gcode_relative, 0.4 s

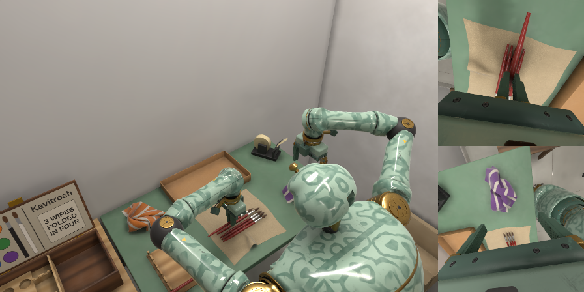R 438 -277 200, 0 1 -100, -100 0 0, 110. L 495 32 61, -1 0 -100, 100 2 -1, 9. Base. Camera -163 510 1087, 64 -43 -64, -58 -81 -4

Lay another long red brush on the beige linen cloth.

T2 G91 G1 X9.1 Y-43.5 Z-19.2 A0.0 B0.0 C0.0 S7.0
